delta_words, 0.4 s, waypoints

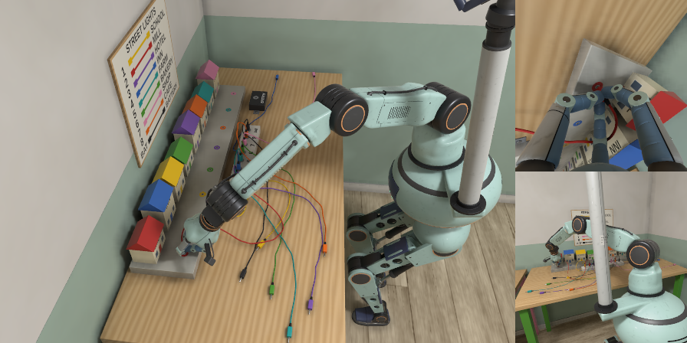R -215 970 715, -51 85 10, -83 -52 19, 1, tips 0 -3 142, 10 3 145, -11 3 145. Base. Camera 1790, -1 69 72, 100 2 0

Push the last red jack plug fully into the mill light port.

R left 2 away 1 tipnear 1 cw 1 tipright 7 open 24t500482505i508508502m494508502 B500500500
